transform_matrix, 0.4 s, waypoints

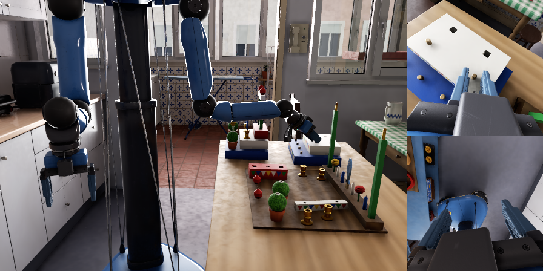R 480 -215 119, 0 0 -100, 0 -100 0, 94. L 140 733 102, -7 76 -64, 100 10 0, 24. Base. Camera 1295 -93 495, -93 26 -27, 27 96 0
right matrix: 1.000 0.000 0.000 0.480 0.000 -1.000 -0.001 -0.215 0.000 0.001 -1.000 0.119; gripper: 0.094
left matrix: -0.063 0.995 -0.074 0.140 0.638 0.097 0.764 0.733 0.767 0.001 -0.641 0.102; gripper: 0.024
base: 0.000 0.000 0.000

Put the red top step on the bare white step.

right matrix: 1.000 0.000 0.000 0.480 0.000 -1.000 0.000 -0.216 0.000 0.000 -1.000 0.119
left matrix: -0.008 1.000 -0.013 0.153 0.753 0.015 0.657 0.665 0.657 -0.004 -0.754 0.153; gripper: 0.064
